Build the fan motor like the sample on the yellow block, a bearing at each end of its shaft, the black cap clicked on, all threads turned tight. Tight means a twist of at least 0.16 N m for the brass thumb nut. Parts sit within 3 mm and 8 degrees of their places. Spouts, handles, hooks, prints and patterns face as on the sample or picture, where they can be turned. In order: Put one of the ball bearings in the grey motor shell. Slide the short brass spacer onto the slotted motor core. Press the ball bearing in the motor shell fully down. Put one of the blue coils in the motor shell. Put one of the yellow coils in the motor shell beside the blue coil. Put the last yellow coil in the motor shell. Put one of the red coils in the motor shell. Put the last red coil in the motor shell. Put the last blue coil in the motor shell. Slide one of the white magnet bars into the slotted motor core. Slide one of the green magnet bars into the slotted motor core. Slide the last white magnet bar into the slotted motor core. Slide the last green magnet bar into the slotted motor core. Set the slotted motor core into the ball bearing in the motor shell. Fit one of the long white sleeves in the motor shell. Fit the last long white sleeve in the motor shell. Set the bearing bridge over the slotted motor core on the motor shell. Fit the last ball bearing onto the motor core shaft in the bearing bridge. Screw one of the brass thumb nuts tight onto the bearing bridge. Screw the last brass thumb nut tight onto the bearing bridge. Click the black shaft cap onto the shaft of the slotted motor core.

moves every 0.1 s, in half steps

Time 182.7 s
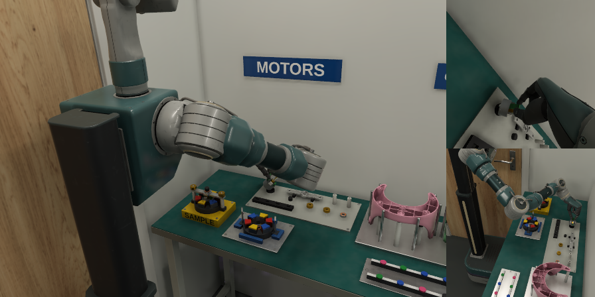C523 R528660559536593493542491590000t515537625i516559626m507545563r490543556l478542551e543608468

hold
hold
hold
hold
R499502498
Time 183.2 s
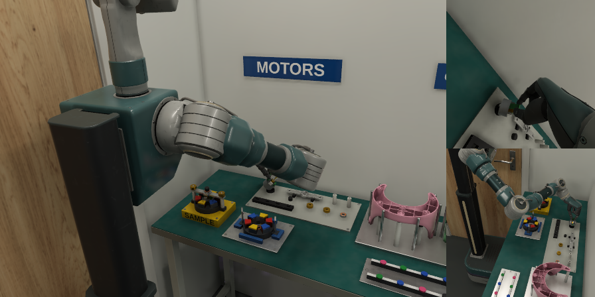C523 R528660559536593492542491590000t515537625i516559626m507545563r490543556l478542551e543608468

hold
hold
hold
R498498499
R496496499
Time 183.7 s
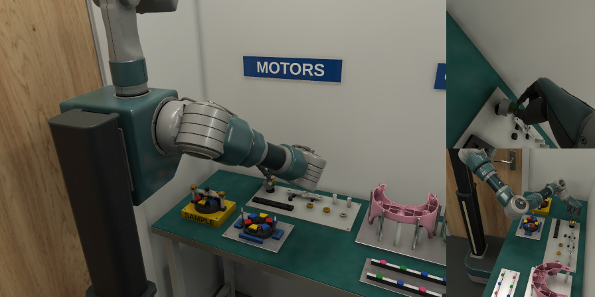C523 R529660559536593492542491590000t516537625i516559626m507545563r490543556l478542551e543608468

hold
R496494501t500512496i502487495
R498494501
R498494499
R498494499500500500500
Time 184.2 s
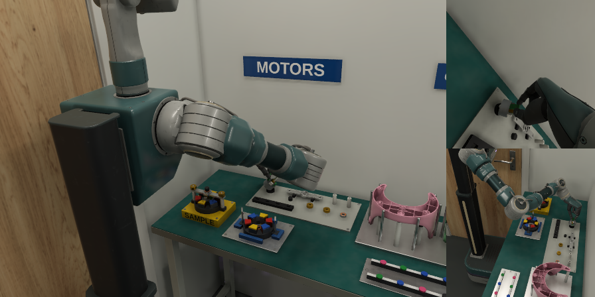C523 R528660559536593492542491590000t515536625i516558625m507545563r490543556l478542551e543608468

hold
hold
hold
hold
hold
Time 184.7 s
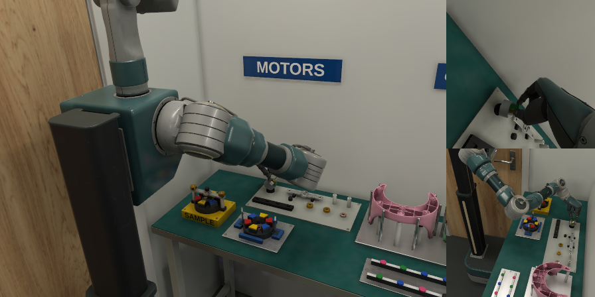C523 R528660559536593492542491590000t515536625i516558625m507545563r490543556l478542551e543608468

hold
hold
hold
hold
hold
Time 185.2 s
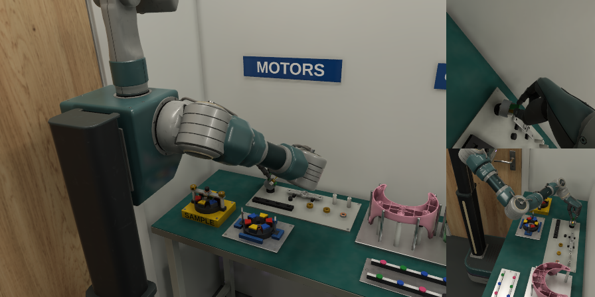C523 R528660559536593492542491590000t515536625i516558625m507545563r490543556l478542551e543608468

hold
hold
hold
R499496498
R503496497
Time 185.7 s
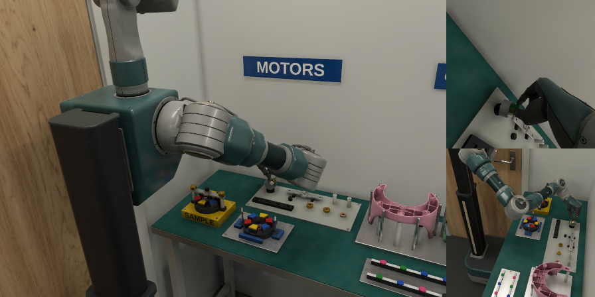C523 R529660559536593492542491590000t515536625i516558625m507545563r490543556l478542551e543608468

R505496495
R505496495
R505498495
R503498495
R501500496
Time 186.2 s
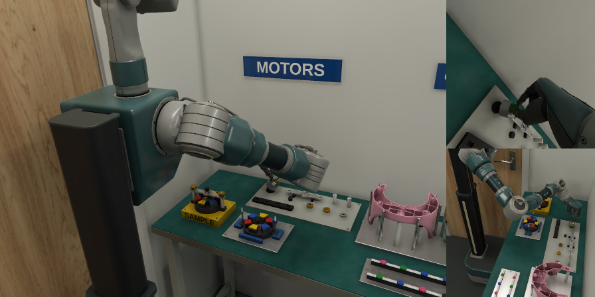C523 R531660558536593492542491590000t515536625i516558625m507545563r490543556l478542551e544608467

R499502498
hold
R498502499
R496502499
R494502502
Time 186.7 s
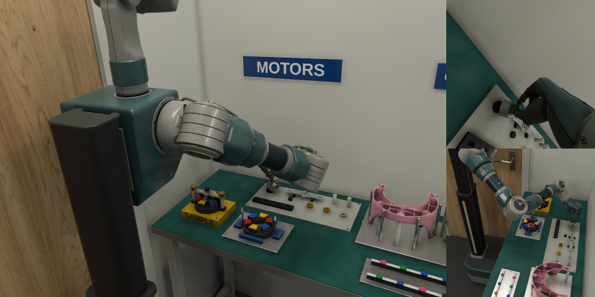C523 R531661558536593492542491590000t515536625i516558625m507545563r490543556l478542551e544608466

R494500502
hold
hold
hold
R496500499
R494500502
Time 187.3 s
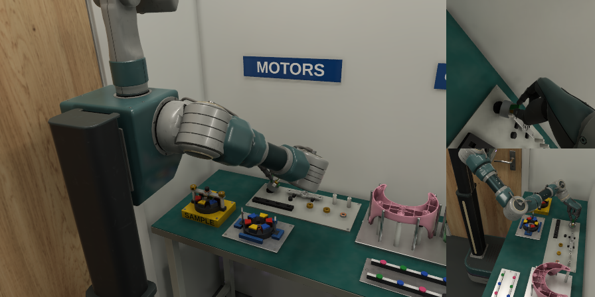C523 R530661558536593492542491590000t515536625i516558625m507545563r490543556l478542551e544609467

R490502503
R490500503
R488502503
R489504505
R489506505
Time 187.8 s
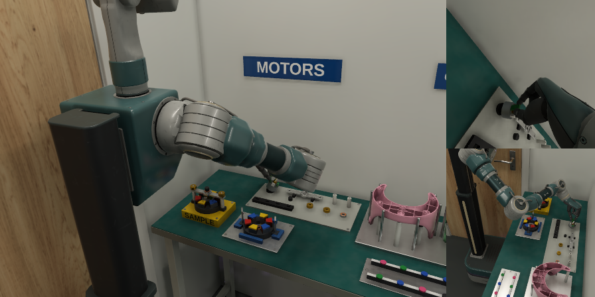C523 R528662559536593492542491590000t514536625i516558625m507545563r490543556l478542551e542609468

R490506503
R490506503
R488504503t502513496
R490504503
R492502502
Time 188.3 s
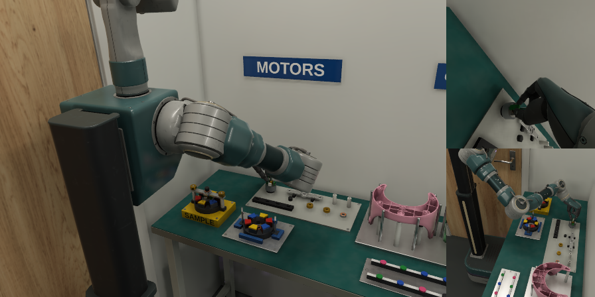C523 R526664560536593492542491590000t515536625i516558625m507545563r490543556l478542551e540610469

R494502502
hold
hold
hold
hold
R498502499e503494503
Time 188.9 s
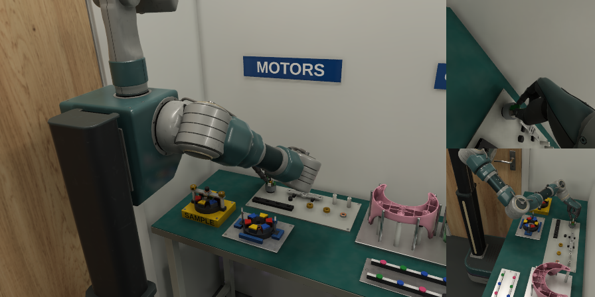C523 R526664560536593492542491590000t515536625i516558625m507545563r490543556l478542551e540611470

R499504498
R499506498
R498508499
R498510499
R498510499
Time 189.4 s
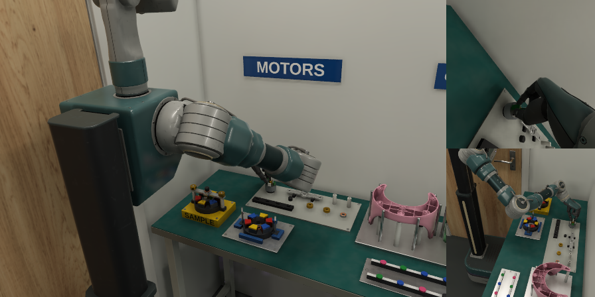C523 R526666560536593492542491590000t514536625i516558625m507545563r490543556l478542551e540610470

hold
hold
Rt505513496i502488496
R499506498
Rt503507498i501493498
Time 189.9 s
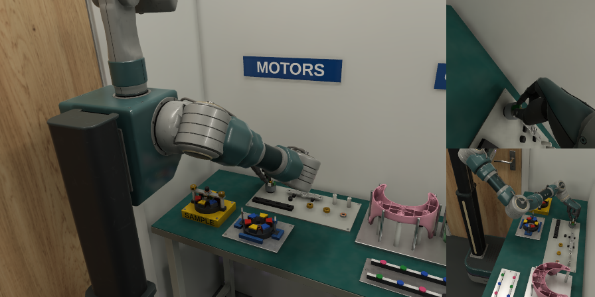C523 R526666561536593492542491590000t515536625i516558625m507545563r490543556l478542551e540610470

R498500499t499501500i500499500
R496490499t498499500i500501500
R498480499t498499500i500501500
R500476500t499498499i500502499
R501480502
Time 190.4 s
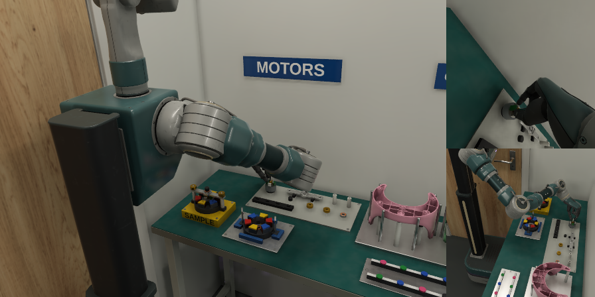C523 R526664560536593492542491590003t513535625i516560625m507545563r490543556l478542551e541610470

R501488502t501497500m500500503r500499502l500499501
Rm500499507r500498506l500498505
Rm500499504r500498504l500498504
R498498499i500500501m500499506r500497504l501499506
Rt501500500m500500505r500498504
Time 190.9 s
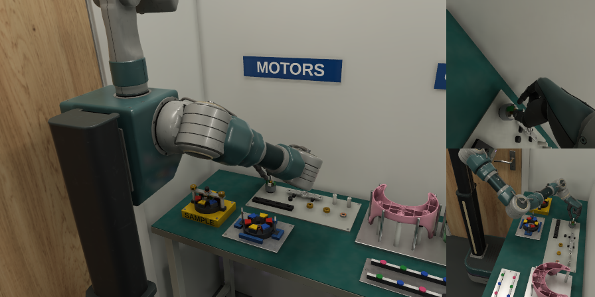C523 R526662561536593492542491590006t514532625i516562625m507544569r490541561l478539555e541609470

Rm500500505l501500504
Rt501503500i500498500m499500503r500501504
Rt500506500i500494500
hold
Rt500506500i501494500
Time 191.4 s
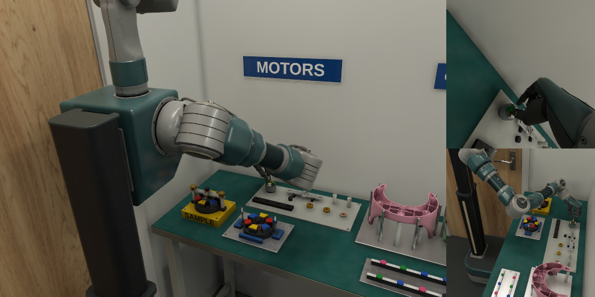C523 R526662561536593492542491590000t515536625i516557626m506543574r490540566l479539559e541609470

Rt500505500i501494500
Rt500505500i501494500
Rt500505498i501494498
Rt501510496i502489496m501500498r500500498l500500499
R498500501t501512496i502489496m501500497r500500497l500500497
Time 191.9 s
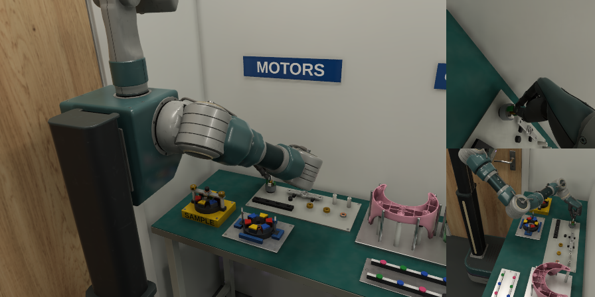C523 R526662561536593492542491590000t515540625i517550625m506543574r490540566l479539559e541609470

R498504501t500505499i499500500
R498510499t500504499i499501500
R498514499t500503499i499503500m500500501r500500501l500500501
R498516499t500504499i501500500l500500502
R498518499t501504499m500500502r500500502
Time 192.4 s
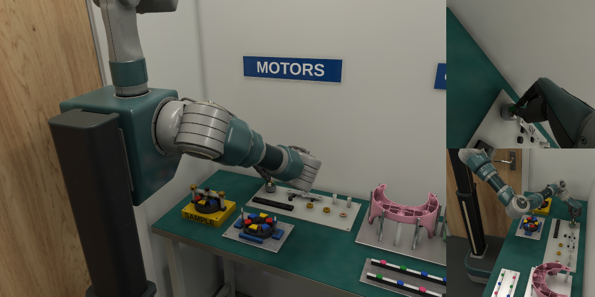C523 R526664561536593492542491590000t514539625i517550625m507543572r490540564l479539558e540610470

R498518499t501506499i500499500
R498512499t501508498i500496499
R499510498t503514496i501489496m500500499r500500499l500500499
Rt504517494i503485494m500500497r500500497l501500497
hold
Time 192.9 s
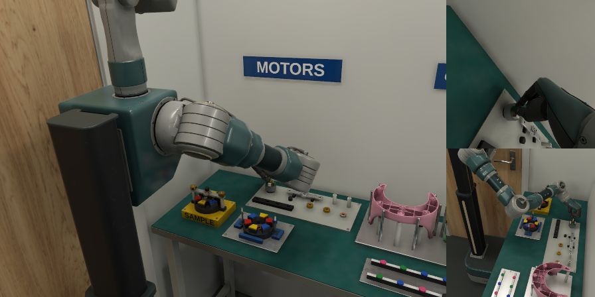C523 R526666561536593493542491590000t513541625i518551625m507543572r490540564l479539557e540611470

Rt504519493i502482492m500500497r500500497
Ri498486493m500500497r500500497l500500498
Rm500500497l500500498
Rt508515495m500500497r500500497l500501498
Rm500500497r500501497l500501498
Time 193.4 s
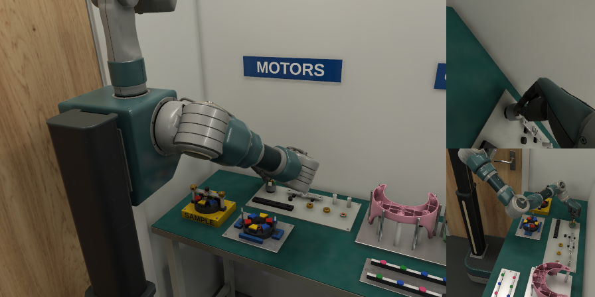C523 R525666561536593493542491590000t507545623i518542622m507544567r491540560l479540554e539611470

Rm500500497l500501498
Rm500500497l500501498
Rm500501498r499501499
R505504497m500501498r499501499l500501499
R505486497
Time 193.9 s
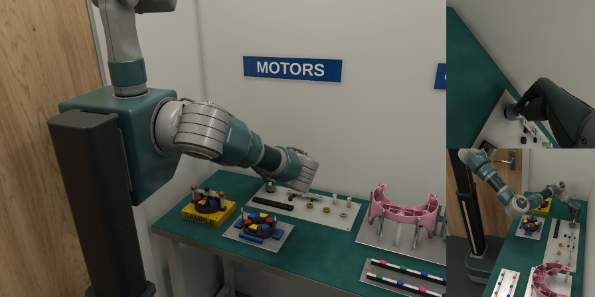C523 R525666561536593492542491590000t507546623i518542622m507545563r490542557l478542551e539611470

R503466495r500501499
R499454498
R495454497i502491496r500501499e512480505
R496470499
Rt509510497i501494498
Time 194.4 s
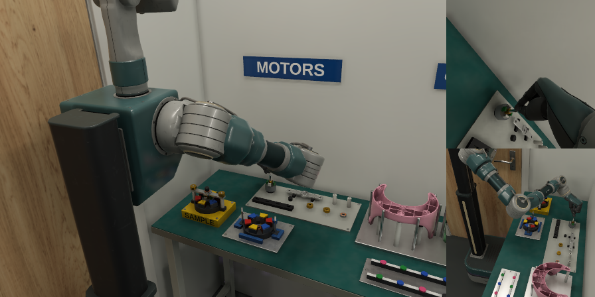C523 R526657561536593492542491590000t507547623i518543623m507545563r490543556l478542551e542607470

Rt508496502i499507503m500499502r500500502l501499502
Rm500499506r500499505l501498505
Rm500499508r500498507l501498506
Rt507499501m500499507r500498506l500499505
Ri500506502m500500505r500499504l500499504
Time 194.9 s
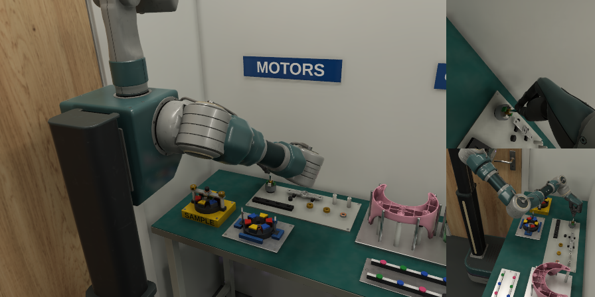C523 R526657561536593492542491590000t508544623i518546624m507543571r490540563l479540557e542607471

Rt505498500l500500502
Rt504491502i499515504r500500502
Rt501474504i498533505
Rt503460503i498544502m500500501
Rt504456499i499545496l500500501
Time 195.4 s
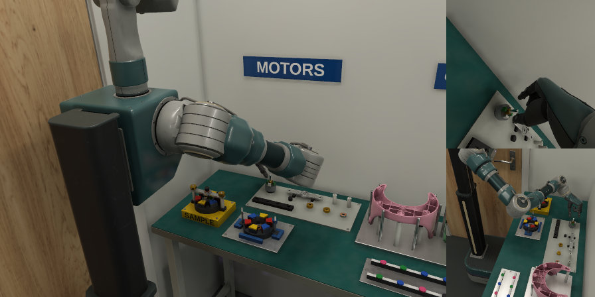C523 R526657561536593492542491590033t510515627i516581629m507544574r490540565l479540559e542607471

Rt505467496
Rt503479496i500519495
R498498499
Rt501497499i499503499
hold
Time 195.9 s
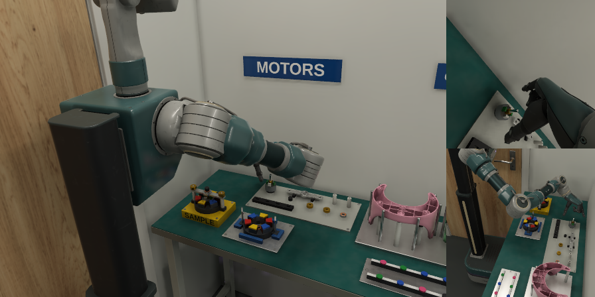C523 R526657561536593492542491590071t515488623i516604624m507544574r490540566l478539560e542607471

R498498499501496502500t501503501i499497501
R503494497502480508500t500508501i500490501
R509490496505464513500t500513501i500488501
R513492493505454519500t500514499i500488497
R511498493504450522500t500512494i500489490
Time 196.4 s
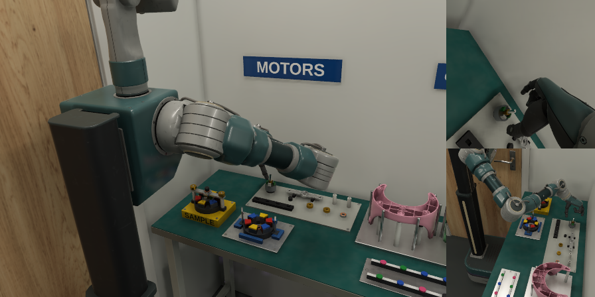C523 R528656560526596503517492598049t515503624i515589624m507544574r490540566l478539560e549605462

R509504496504448522500t500512488i501487483e540468454
R508506498502448522500t501511484i501489485
R508508498498450523500t501510487i501490491
R506510500498452523500t501511493i501490498
R506512500497456519500t500510498i501489500
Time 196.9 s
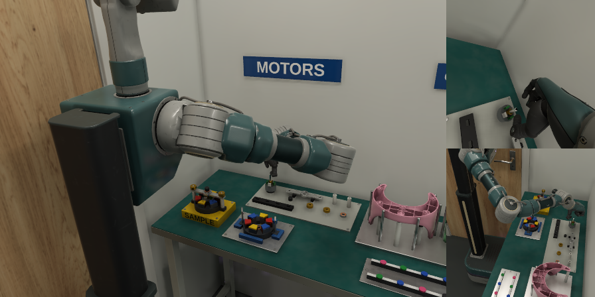C523 R529659560503600508473493596022t517520607i517571608m507544574r490540566l478539560e557596455

R508512500498464515500t501512499i501495500
R502506501498480509500i501495500
R498502499t499496499i500499499
Rt500497499i501494498m500500498r500500498l501500498
Rt500499500i500499500m499500500r500500501l501500500
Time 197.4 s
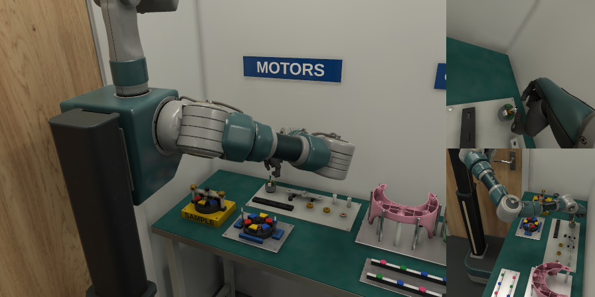C523 R530661560497600507462492592014t517524606i518563607m507544573r490540565l479540559e557595456

Rt501502501r500500501
Rt501504500m500500501
Rt500501500i500499500
R496500499502500499500i500500501
R494502500t500501500i500499500
Rt500505498i500496498m500500498r500500498l500500498
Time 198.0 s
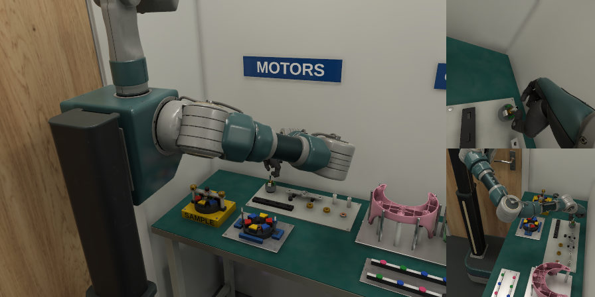C523 R530661560497600508462492592011t517528606i518564608m506544574r490540566l479539560e557595456

Rt500502500i500500499m500500501r499500500l500499500
Ri500501500m500500501r499500500
Rr500500501l500500501
hold
hold
R496498499
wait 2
R496508499
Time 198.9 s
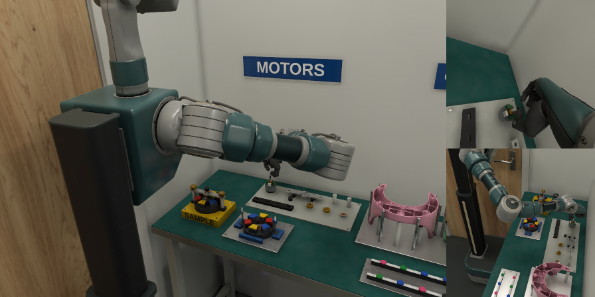C523 R530661560497600508462492592009t517530606i518564607m507544574r490540566l479539560e557595456

R498518499501500502500
R498526499
R498524501
R496520499
R498514499
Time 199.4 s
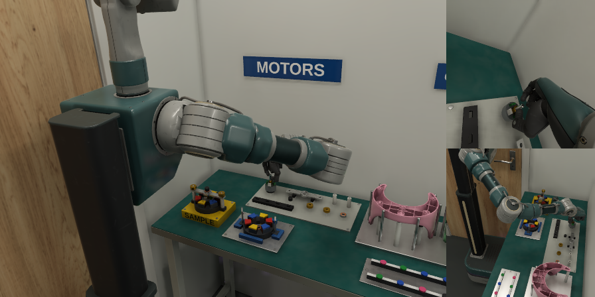C523 R529667560496600508462491592009t517530606i518564607m507544574r490540566l479539560e555598457

R498506499
R498502501
hold
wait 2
Rt500505500i500496500
hold
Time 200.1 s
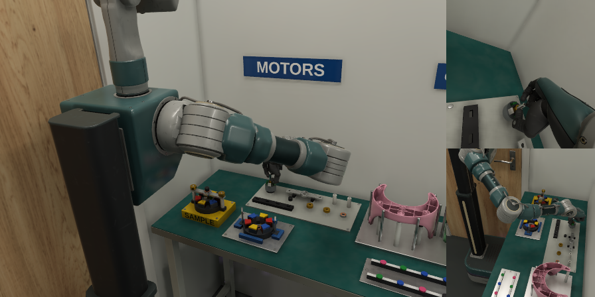C523 R530668560496600508462491592008t517531606i518563607m507544574r490540566l479539560e555599457

Ri500495500
Rt500498500i500495500
hold
Rt500497500i500495500
Ri500495500
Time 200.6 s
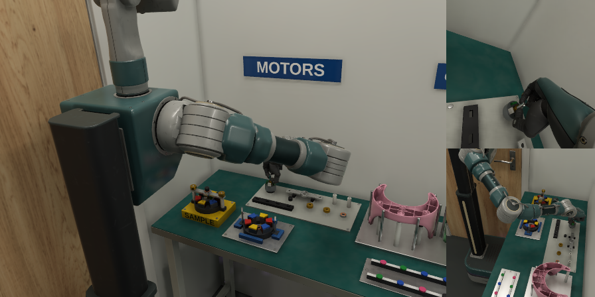C523 R530668560496600508462491592003t517531606i519556608m507544574r490540566l479539560e555599457

hold
Rt500502499i500499499
Rt501507498i501495497m500500498r500500498l500500498
Rt501512495i502491494m500500497r500500497l500500497
Rt502514493i503488492m500500497l501500497
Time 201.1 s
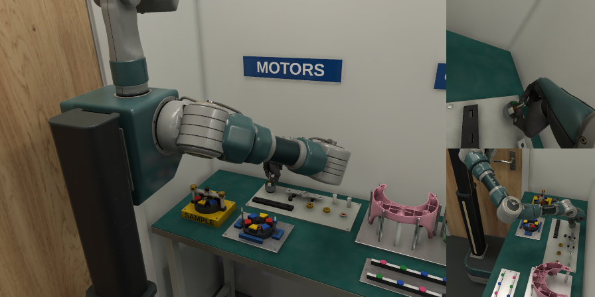C523 R530668560496600508462491592000t518534606i519553607m507544572r490540564l479539557e555599457

Rm500500497r500500497l501501497
Rt502514493i503487492m500500497r500500497
R496492499m500500497l500500498
R496484499m500500497r500500497l500500498
R494470485t502514492m500500497l500500498e515480488
R487458460
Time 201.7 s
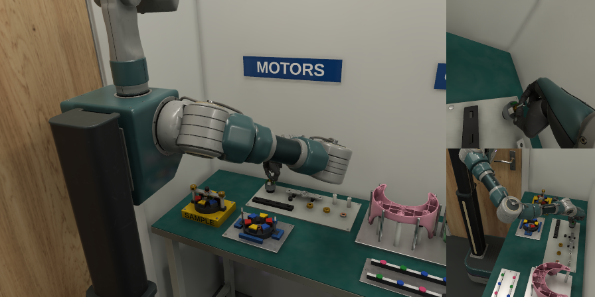C523 R529666559496600508462491592000t518535606i519552608m507544567r490540559l479540554e556597456

R483452434500502500500i503487491m500500497r500501498l500501498
R476454415500504500500
R473462404500506500500
R469474399498508501500m500501498r500501499l500501499
R469484397498508501500
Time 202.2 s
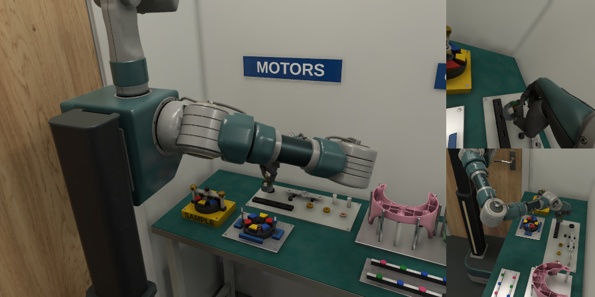C523 R524655537497600509466491594000t518535606i519552608m507544564r490541557l478541552e564590436

R469494397498506501500
R471498396498506501500r499501499
R471498396500506500500
R472498400500506500500
R474500410
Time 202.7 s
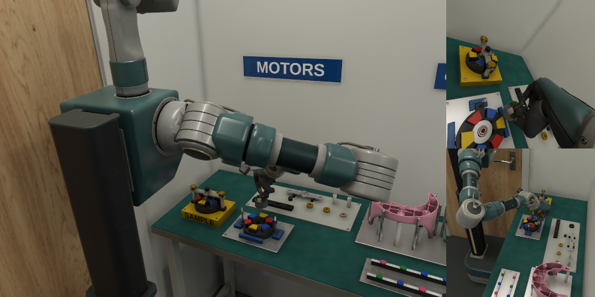C523 R517654510497600509472491596000t518535606i519552608m507545563r490542556l478542551e564585414

R477506429498502501500
R483516453498502501500
R491518473
hold
hold
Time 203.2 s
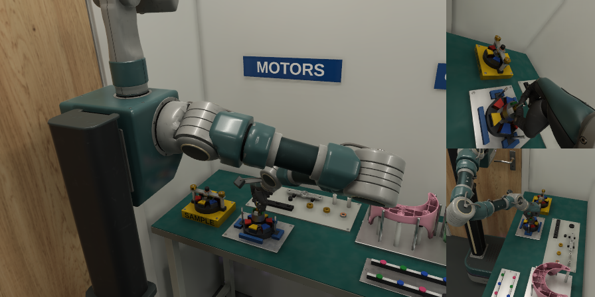C523 R514657498497600508474491596000t518535606i519552608m507545563r490542556l478542551e564582406

hold
R496502499
R496506501498504501500
R498508501
R498508501
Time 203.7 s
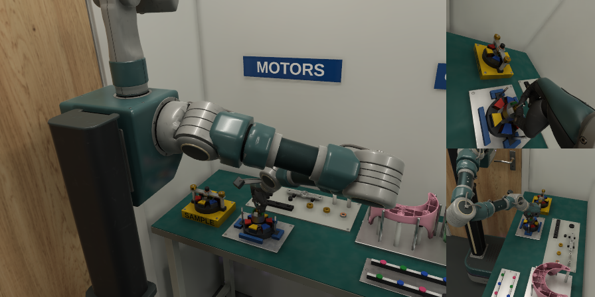C523 R514659499497600508475492597000t518535606i519552608m507545563r490542556l478542551e563583407

R498510499500502500500
R498510499
R498508499500500500500
R498508499
R498510501
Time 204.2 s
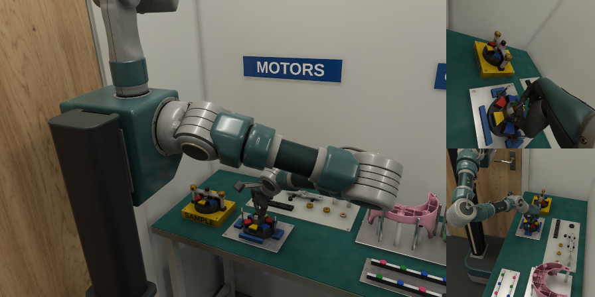C523 R514662499496600508476492597000t518535606i519552608m507545563r490542556l478542551e563585407

R498510501
R498508499
R496508499
R496508499
R496508499
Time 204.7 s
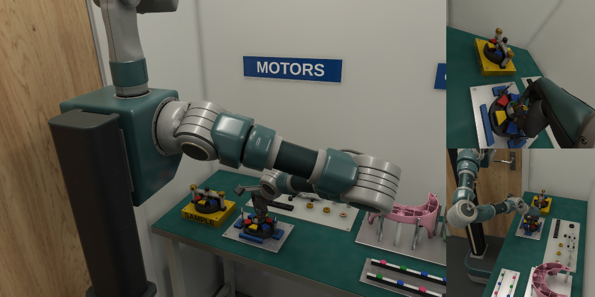C523 R514665499496600508476492597000t518535606i519552608m507545563r490542556l478542551e563586408

R498508499
hold
hold
R498498501
hold
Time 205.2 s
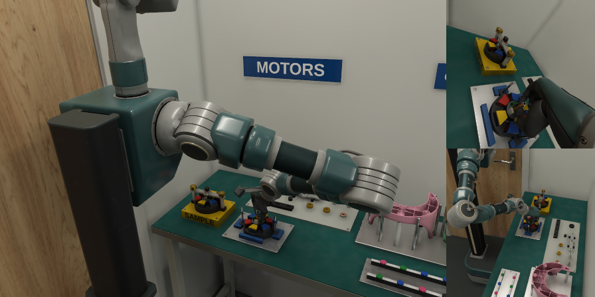C523 R514665499496600507476492597000t518535606i519552608m507545563r490542556l478542551e563587408

hold
R498498499
hold
hold
R498504499
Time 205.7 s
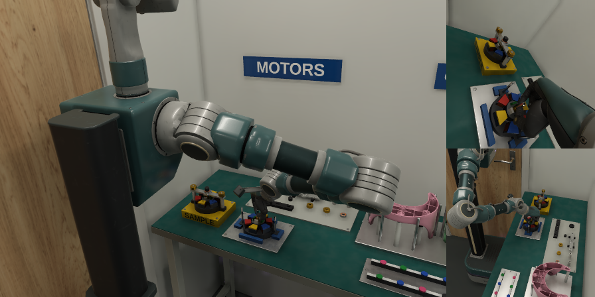C523 R514665499496600508476492597000t518535606i519552608m507545563r490542556l478542551e563587408

R498512499
R499518498
R499522498
R498524499
R498526499
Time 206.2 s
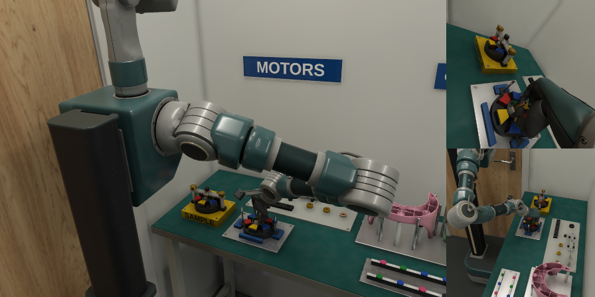C523 R514667499496600508476491597000t518535605i519553607m507545563r490542556l478542551e562588408

R498530499
R498536499
R498542499
R498546499
R498546499
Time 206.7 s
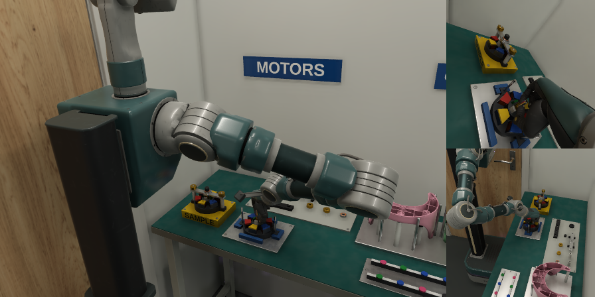C523 R514668499496599510476490596000t518536602i519555605m507545563r490542556l478542551e562589408

R498542499
R498532499
R499518498
R498508499
R498500499
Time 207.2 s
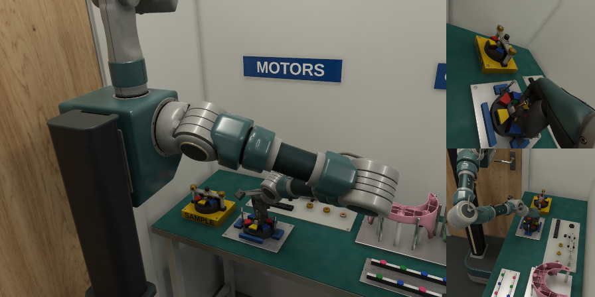C523 R514667499496600508476491597000t518536605i519554607m507545563r490542556l478542551e562588408

R498500499
hold
R496502499
hold
Rt501511495i502490494r500501499
Rt501504498i501496498r500501500
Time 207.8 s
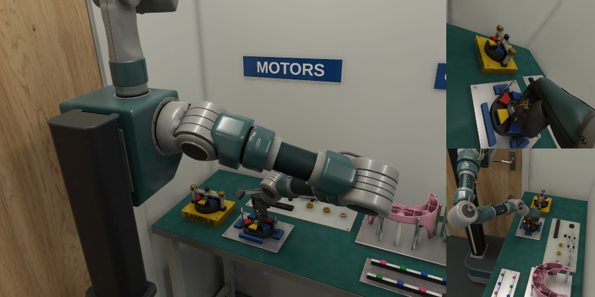C523 R514667499496600508476492597000t518535606i519553608m507545563r490542556l478542551e562588408

R498498499t500499500i500501500r500499500
R498496499t500498500r500499500
R498492499t500498500i499502500
R498476499t500497500i500502500
R498460499t500496500i499504500
